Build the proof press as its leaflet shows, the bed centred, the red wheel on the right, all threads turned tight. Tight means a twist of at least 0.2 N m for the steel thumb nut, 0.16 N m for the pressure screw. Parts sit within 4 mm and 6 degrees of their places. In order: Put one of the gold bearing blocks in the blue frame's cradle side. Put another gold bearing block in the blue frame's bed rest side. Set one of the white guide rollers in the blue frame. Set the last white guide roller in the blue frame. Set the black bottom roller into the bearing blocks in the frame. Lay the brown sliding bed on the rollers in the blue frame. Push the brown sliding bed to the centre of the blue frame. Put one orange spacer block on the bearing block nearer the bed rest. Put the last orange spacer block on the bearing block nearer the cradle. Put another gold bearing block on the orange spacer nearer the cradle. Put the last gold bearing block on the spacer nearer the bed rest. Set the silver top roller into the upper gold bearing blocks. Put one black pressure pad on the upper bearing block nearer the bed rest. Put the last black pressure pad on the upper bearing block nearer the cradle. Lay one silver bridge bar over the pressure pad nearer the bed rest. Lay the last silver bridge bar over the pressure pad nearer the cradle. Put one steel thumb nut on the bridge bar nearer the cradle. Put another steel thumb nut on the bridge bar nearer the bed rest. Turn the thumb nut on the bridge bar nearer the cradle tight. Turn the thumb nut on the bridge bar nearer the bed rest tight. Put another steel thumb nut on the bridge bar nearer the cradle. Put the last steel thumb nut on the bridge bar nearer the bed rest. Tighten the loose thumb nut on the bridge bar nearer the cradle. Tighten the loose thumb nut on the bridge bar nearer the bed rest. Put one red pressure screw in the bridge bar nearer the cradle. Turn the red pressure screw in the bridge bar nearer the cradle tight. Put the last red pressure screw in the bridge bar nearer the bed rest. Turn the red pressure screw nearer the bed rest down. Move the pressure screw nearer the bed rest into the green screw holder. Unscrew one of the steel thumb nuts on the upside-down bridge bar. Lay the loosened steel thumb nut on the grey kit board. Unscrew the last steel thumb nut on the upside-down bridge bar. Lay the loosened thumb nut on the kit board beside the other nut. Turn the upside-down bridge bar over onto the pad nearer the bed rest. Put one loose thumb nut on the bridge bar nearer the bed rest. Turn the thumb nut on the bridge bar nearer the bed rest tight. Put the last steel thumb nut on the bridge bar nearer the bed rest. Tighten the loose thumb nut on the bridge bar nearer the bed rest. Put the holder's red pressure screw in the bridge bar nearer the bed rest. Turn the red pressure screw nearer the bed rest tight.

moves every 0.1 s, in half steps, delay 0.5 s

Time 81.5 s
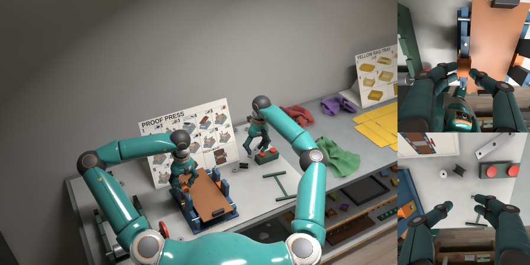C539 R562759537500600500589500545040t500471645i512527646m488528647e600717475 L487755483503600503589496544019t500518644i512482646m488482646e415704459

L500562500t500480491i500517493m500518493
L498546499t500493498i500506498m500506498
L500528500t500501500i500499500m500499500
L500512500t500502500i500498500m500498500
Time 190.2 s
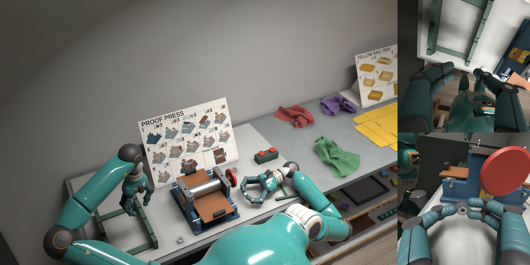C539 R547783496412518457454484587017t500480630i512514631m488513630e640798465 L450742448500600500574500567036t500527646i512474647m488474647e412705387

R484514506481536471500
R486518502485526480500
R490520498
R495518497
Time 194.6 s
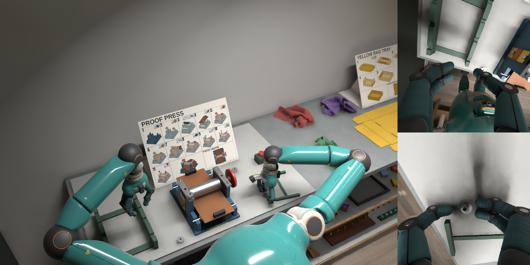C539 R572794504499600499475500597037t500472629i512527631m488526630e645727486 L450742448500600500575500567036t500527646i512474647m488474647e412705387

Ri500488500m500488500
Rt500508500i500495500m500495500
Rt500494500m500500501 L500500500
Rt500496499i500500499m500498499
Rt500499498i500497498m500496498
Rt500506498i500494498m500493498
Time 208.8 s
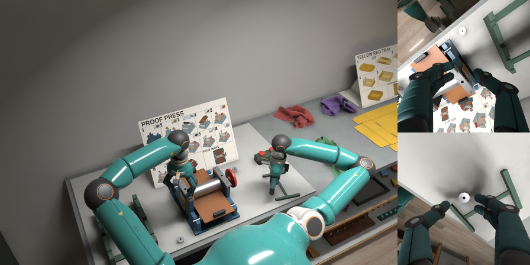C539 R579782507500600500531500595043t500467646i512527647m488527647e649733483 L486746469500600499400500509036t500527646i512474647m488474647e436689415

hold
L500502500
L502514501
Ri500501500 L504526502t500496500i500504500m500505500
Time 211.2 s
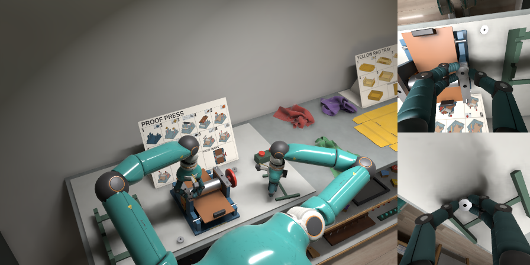C539 R579790507500600500531500595015t500484645i512516646m488516646e649733482 L492755473500600500405500470014t500516644i512485645m488484646e441689420

R487430500500474500500
R466414502500458500500
R443414504499446497500
R422420505499442497500
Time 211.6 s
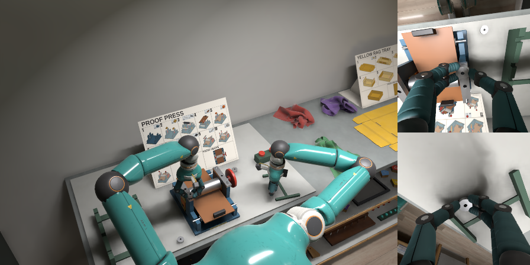C539 R579789507500600500531500595013t500485644i512515646m488516646e649733482 L492755473500600500405500470014t500516644i512485645m488484646e441689420

R413428506500442500500
R409436506500444500500e415420522
R407440505498444499500e409430519
R405442504498444499500
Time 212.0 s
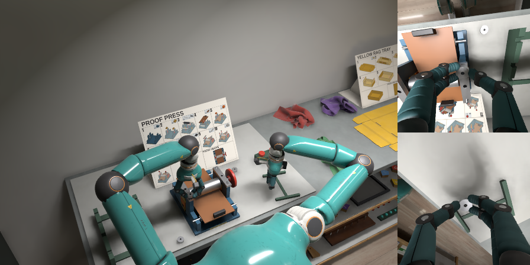C539 R575777508499600500513500599013t500485644i512515646m488516646e646729485 L492755473500600500405500470014t500516644i512485645m488484646e441689420

R404440506499446502500
R404444506499442502500
R409452506500442500500
R434474504500454500500
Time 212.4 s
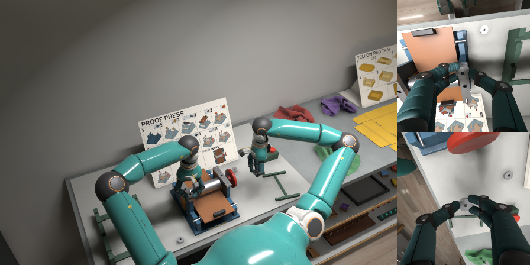C539 R554759509501600500464501593013t500485644i512515646m488516646e623705492 L492755473500600500405500470014t500516644i512485645m488484646e441689420

R463496503500468500500
R477506502499474502500
R478508500499476502500e481508508
R478506500500476500500e480518515
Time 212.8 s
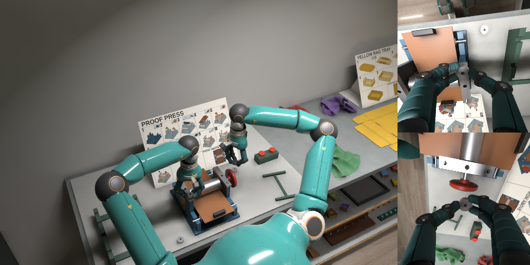C539 R535748510501600499432501573013t500485644i512515646m488516646e607696493 L492755473500600500405500470014t500516644i512485645m488484646e441689420

R479508503500476500500e479540530
R483522503502480501500e486546533
R493540501502486501500e499532522
R498534499500492500500
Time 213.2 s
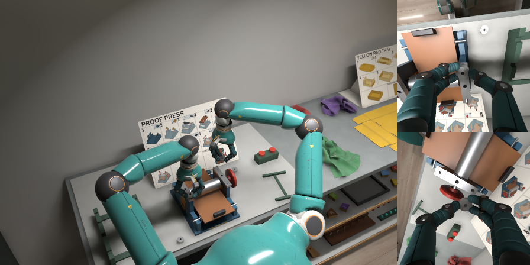C539 R524745511501600499414502551013t500485644i512515646m488516646e596694494 L492755473500600500405500470014t500516644i512485645m488484646e441689420

hold
R500502500
Lt500475488i500519492
hold
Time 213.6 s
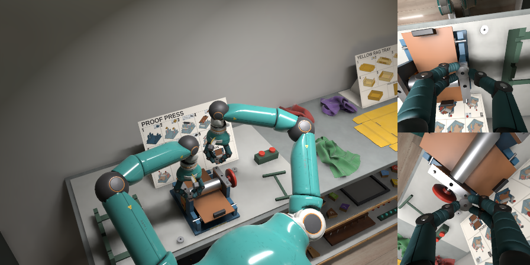C539 R520748511501600499406501535013t500485644i512515646m488516646e592701499 L492755473500600500405500470014t500516644i512485645m488484646e441689420

R504502502499500502500
R505508504500500504500
R503510504
R502508501
R500508500
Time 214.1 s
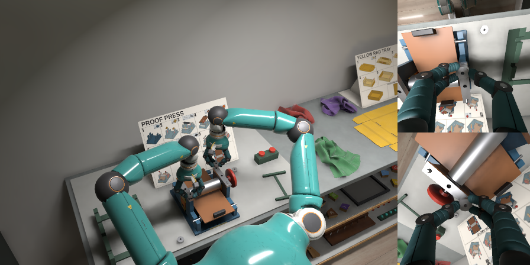C539 R519752511501600499405501532013t500485644i512515646m488516646e592703500 L492755473500600500405500470014t500516644i512485645m488484646e441689420

R500508500
R500508500
R500506500
R500504500
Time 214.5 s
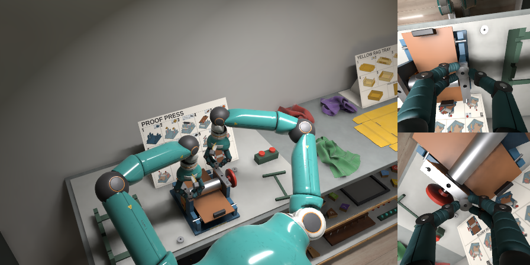C539 R520754512499600499405500532013t500485644i512515646m488516646e594703500 L492755473500600500405500470014t500516644i512485645m488484646e441689420

hold
hold
R500498500500550500500 L502500501500548500500
R498498499500600500500 L501498503500598500500
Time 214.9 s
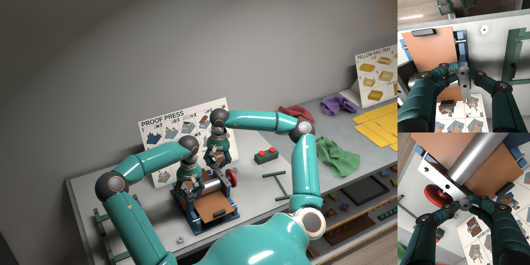C539 R520755512499600499405500532013t500486644i512515646m488516646e594704501 L492755473500600500405500470014t500516644i512485645m488484646e441689420

R498498499500616500500e496488494 L501498503501614498500
R498498499500618500500 L501500503501614498500
R498498499500618500500 L503500504500614500500e491524514
R498498499500616500500 L504498502500614500500
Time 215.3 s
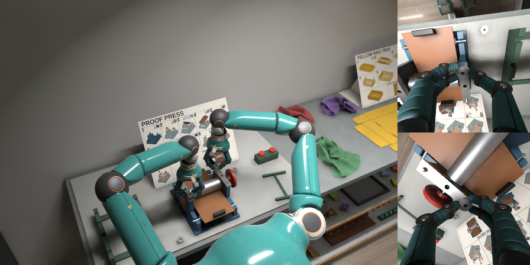C539 R520756512499600499405499532013t500485644i512515646m488516646e594704501 L492755473500600500405500470014t500516644i512485645m488484646e441689420

R499498502500616500500e494490493 L504498502500614500500
R499498502500618500500e498500499 L504500502500614500500
R499498502499618502500e498506504 L504500500500614500500
R499498502501618503500e500508504 L504498500501614498500
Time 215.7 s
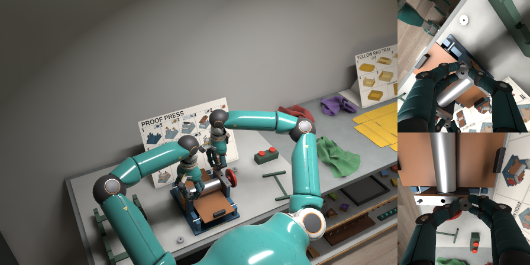C539 R519756511499600500458500591013t500485644i512515646m488516646e593701499 L492755474500600500412500547014t500516644i512485645m488484646e437696423

R499498502502618501500e497508505 L504498500501614498500
R501498503500616500500e497506505 L505500498500614500500
R501498503499616502500e500506504 L505500498500614500500
R502498501499618502500e501506503 L504498497500614500500t500476488i500520491
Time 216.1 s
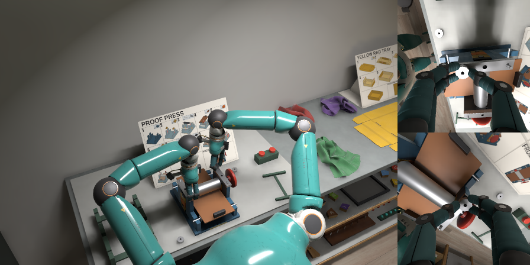C539 R519756511500600500544500590013t500485644i512515646m488516646e592699498 L492755474500600500479500598014t500516644i512485645m488484646e436702426

R502498501500618500500e499504502 L504498497501614498500
R502498501500618500500e500500500 L504500497501614498500
R502498501502618501500e503496499 L504500497500614500500e501502498
R504498500501616503500 L502498496500614500500
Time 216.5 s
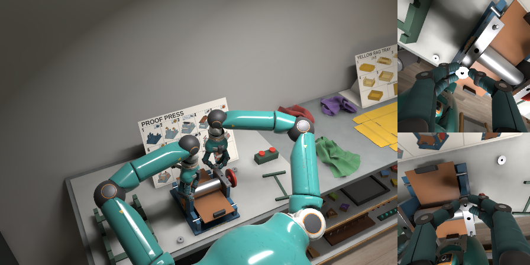C539 R518756512500600501598500522013t500485644i512515646m488516646e592700499 L493755474500600500561500580014t500516644i512485645m488484646e435708429

R503498499501616503500e502494496 L502498496500614500500e498500499
R503498499500618500500 L502498496500614500500e499496497
R503498499500618500500e502494496 L501498498501614498500e499500497
R503498499500616500500t500524488m500478490 L501498498499614497500e496494494
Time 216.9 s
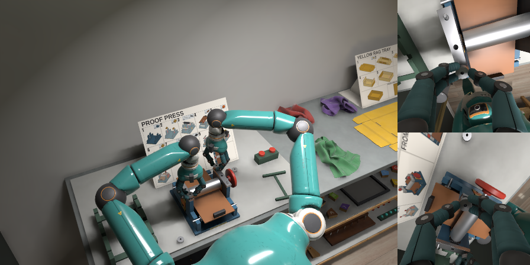C539 R518756513501600500578499437013t500485644i512515646m488516646e591701499 L493755473500600500600500505014t500515644i512485645m488484646e434714432

R504498497502616501500e503494495 L501498498500614500500
R502498496502618501500t500519491i500484493m500483493 L501498498500614500500t500482492i500516494m500516494e499506502
R501498498499618502500t500507497i500495498m500494498e503492495 L500498500498614499500t500494498i500506498m500506498
R501498498500610500500t500499500i500501500m500501500e504496497 L500498500500606500500t500501500i500499500m500499500
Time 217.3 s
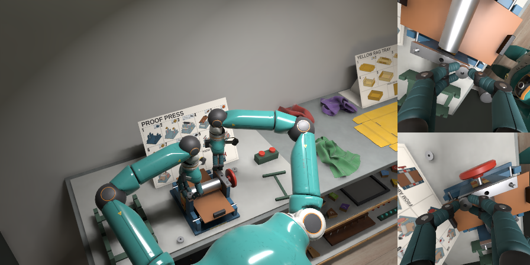C539 R519756513501600500501500400013t500485644i512515646m488516646e592700498 L493755473499600500569501427014t500515644i512485645m488484646e434713431

R501498498500568500500t500499499i500502500m500502500 L500498500500566500500t500502500i500498500m500498500
R501498498500516500500t500498500i500503500m500503500 L501500498500514500500t500502499i500497500m500497500
R502498501500454500500t500497500i500504500m500504500 L503498499500454500500t500503500i500496500m500496500
R501498503500406500500t500493500i500508500m500507500e500512509 L503498499500406500500t500506500i500494500m500494500e501474489
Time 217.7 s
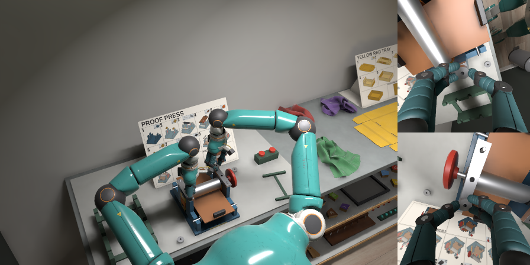C539 R519756512500600500423500437013t500485644i512515646m488516646e592698497 L493755473500600500489500401014t500516644i512485645m488484646e434714431

R499498502501386498500m500507500 L501498498500386500500i500494501
R497500501501382498500t500495500m500504500e498516510 L502500501500382500500t500505501
R497500501500382500500t500497501i500502501 L502502501498382499500
R498500504500382500500 L502500501500382500500i500498500e505472489
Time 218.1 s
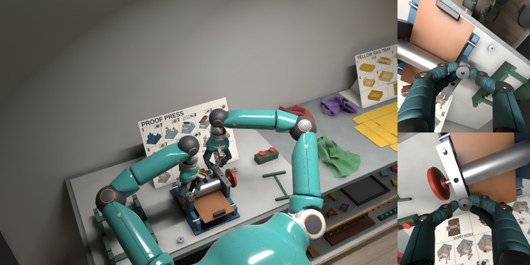C539 R520756512500600499402500482019t500482645i512517646m488518646e593698497 L493755473500600500444500417020t500519645i512483646m488481646e434716432

R497500501500382500500 L502498501500382500500
R498500499501382498500e496514509 L501500503500382500500i500499500e508468488
R498500499501384498500 L501500503499384502500
R498500499500384500500e498514508 L501500503499384502500
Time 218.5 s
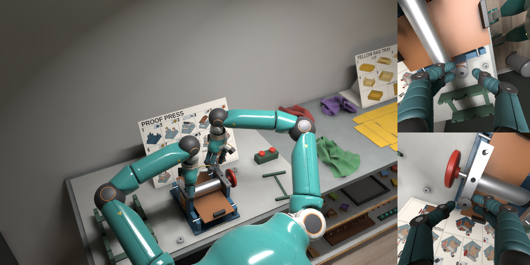C539 R519755512501600500444500417032t500475645i512525646m488525646e592700499 L493754473500600500520500402031t500525645i512477646m488476646e434711430

R499500497498382499500 L499500502500382500500
R499500497501382498500e497512507 L499500502500382500500e509468485
R497500496500382500500 L499500502500382500500
R499502497500382500500e499512506 L499498502500382500500
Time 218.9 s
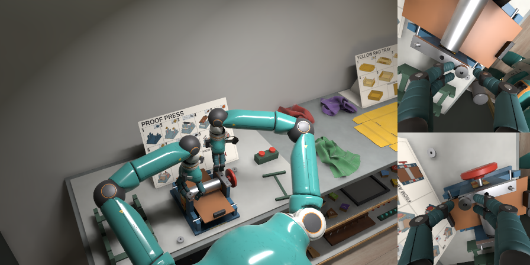C539 R519755513500600500530500405035t500474646i512525647m488525646e592703500 L494754473500600500589500454034t500526646i512475646m488475646e435705428

R501500498500382500500 L496500503500382500500
R501500498501384498500e502512505 L497500501499384502500e517468484
R501500498501384498500 L497500501499384502500
R503500499500382500500 L497498501499382502500
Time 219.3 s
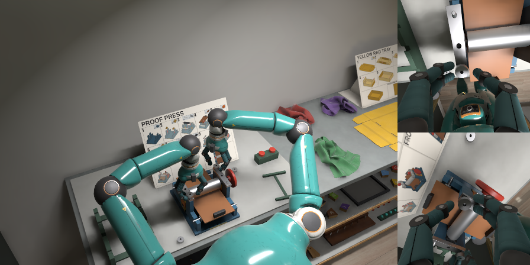C539 R518755512500600501597500474035t500474646i512525647m488525646e592706502 L494754474500600500586500551034t500526646i512475646m488475646e438697424

R503498499500382500500 L498498499500382500500e519466483
R503500499501382498500 L498500499502382501500
R503500499501382498500 L496500498501384503500
R502500501499384497500 L497502496500384500500
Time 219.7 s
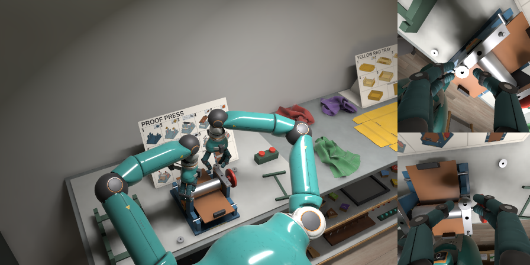C539 R518755512500600501587500550035t500474646i512525647m488525646e592708503 L493754474500600500525500597034t500526646i512475646m488475646e440692422

R502502501498386499500 L499502497500384500500e529468481
R502502501500386500500t500504500i500496500m500497501 L499502497500386500500t500496500i500503500m500503500
R504500502500386500500t500512500i500488500m500489501 L501500498500386500500t500489500i500511500m500511500e526476488
R501500503501388498500m500489500 L501500498500390500500t500493498i500505499m500505499
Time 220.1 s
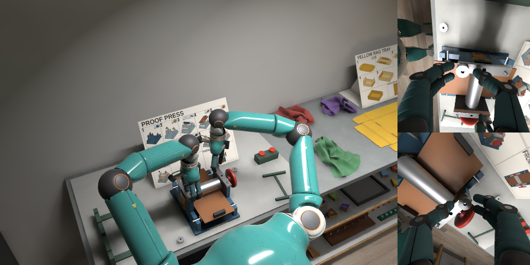C539 R519755511499600501515500599035t500474646i512525647m488525646e592709503 L493754474500600500440500580034t500526646i512475646m488475646e445685418

R499502502501426498500t500507498i500494498m500494498 L498500499500428500500t500498500i500502500m500501500
Rt500514494i500488495m500490496 L500500500500474500500t500496500i500505500m500505500
Rt500518491i500485493m500487494 L500500500i500499501m500504501
Rt500519491i500484494m500485494 Li500499500
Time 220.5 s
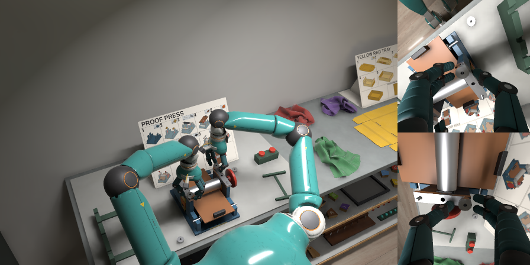C539 R520756512499600500426500567031t500476646i512524647m488524647e593711504 L492755473500600500400500494031t500524646i512476647m488476646e452677414

R500498500500506500500t500521489i500482493m500483493 L500500500500506500500t500494497i500506498m500504498e488508506
R500498500499544502500t500523488i500481492m500482493 L502502501500546500500t500485493i500514495m500511495e451542523
R498500499499590502500 L502502501498592499500m500511495e422582543
R498500499500612500500i500481492 L499500502500612500500t500485493i500510496e432584541
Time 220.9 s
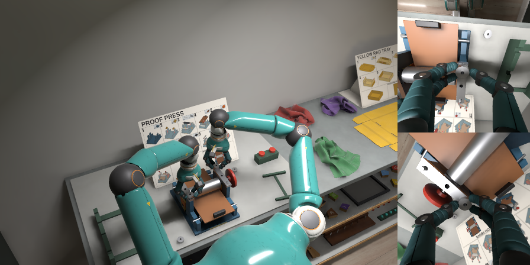C539 R520756512500600500405500530017t500483645i512517646m488517646e593711504 L492755473500600500412500453020t500519645i512481646m488481646e454675413

R498498499500616500500 L501500503501618498500t500483492i500511496m500511495
R498498499500618500500 L503500504500618500500t500484493i500511496m500511496
R498500499501618503500e498488495 L504500502500618500500
R498500499501618503500 L504500502500618500500t500484493i500512496m500512496
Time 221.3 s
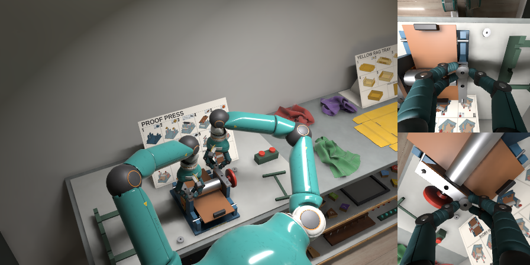C539 R520756512499600500410500543014t500485644i512516646m488516646e593711504 L492755473500600500406500466015t500517645i512484646m488484646e450679415

R497498501499618502500e498490495 L504498502500618500500t500481492i500513495m500513495
R497498501500618500500 L504498500501618498500t500480490i500515494m500515494
R499498502500618500500e496490494 L504500500501618498500e493520510
R499500502500616500500 L504500500500616500500e498512508
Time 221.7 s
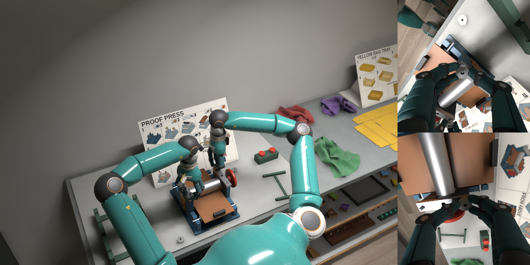C539 R519756511500600500475500597014t500485644i512516646m488516646e593707503 L492755474500600500413500550014t500516645i512484646m488484646e439693422

R499498502499614502500 L505498498500612500500t500481491
R501498503501614503500e499488493 L504498497500614500500
R501498503502616501500 L504498497500616500500e495524511
R501498503500618500500 L504498497500618500500
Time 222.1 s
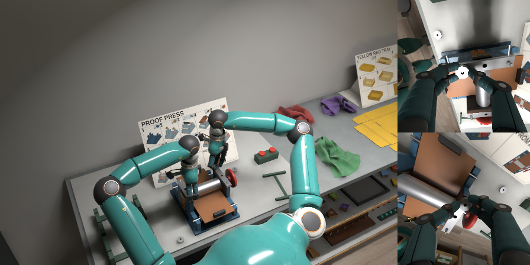C539 R519756511500600500560500580014t500485644i512516646m488516646e592705501 L493755474500600500485500599014t500515645i512484646m488484646e437700425

R502500501500618500500e500492496 L504498497501618498500
R504498502500618500500 L502498496499618497500
R504498502499618502500e503498499 L502498496500618500500e498522510
R503498499502618501500 L502498496500618500500
